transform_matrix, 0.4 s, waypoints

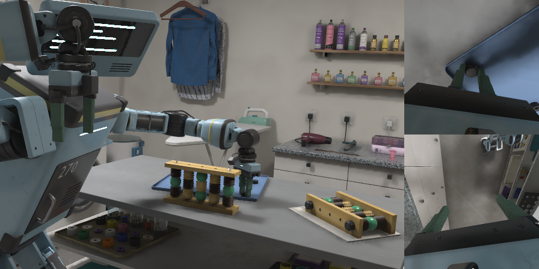R 308 -379 1193, 0 0 -100, 0 100 0, 110. L 559 468 861, 0 -1 -100, -68 74 -1, 29. Base. Camera 754 -1200 1338, -21 96 -15, 97 22 4
right matrix: -1.000 0.000 -0.001 0.308 0.000 1.000 0.001 -0.379 0.001 0.001 -1.000 1.193; gripper: 0.110
left matrix: -0.737 -0.676 0.000 0.559 -0.676 0.737 -0.009 0.468 0.006 -0.007 -1.000 0.861; gripper: 0.029
base: 0.000 0.000 0.000

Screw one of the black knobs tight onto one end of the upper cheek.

left matrix: -0.732 -0.682 0.000 0.549 -0.682 0.732 -0.009 0.463 0.006 -0.006 -1.000 0.890; gripper: 0.015
